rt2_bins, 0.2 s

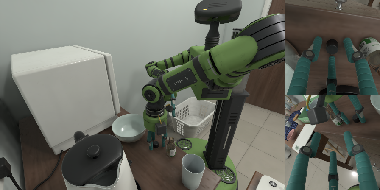R 277 271 910, 0 95 -31, 99 -3 -10, 47. L 339 382 839, 0 0 -100, -99 16 0, 44. Camera 331 785 1272, 10 -87 -48, -99 -8 -6

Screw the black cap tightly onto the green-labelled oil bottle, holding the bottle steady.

0 128 128 128 128 128 128 130 128 128 127 128 128 128 245
